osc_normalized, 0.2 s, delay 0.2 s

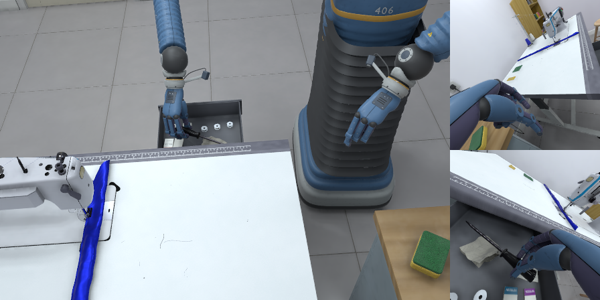R 390 -647 58, 6 20 -98, 95 -32 -1, 23, tips 15 24 145, 23 62 142, 6 61 142, -11 61 137. L 600 -160 250, 4 -21 -98, -75 64 -17, 23, tips 16 -14 144, 15 -69 142, 6 -35 81, -9 -31 70. Camera 1383 -429 1148, -64 -6 -77, -3 100 -5

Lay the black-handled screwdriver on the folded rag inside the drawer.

[0.018, 0.083, -0.007, 0.009, 0.012, -0.211, 0.86, 0.000, 0.000, 0.000, 0.000, 0.000, 0.000, 0.000, 0.000, 0.000, 0.000, 0.000, 0.000, -0.001, 0.003, 0.001, 0.000, 0.000, 0.000, 0.61, 0.000, 0.000, 0.000, 0.000, 0.000, 0.000, 0.000, 0.000, 0.000, 0.000, 0.000, 0.000]
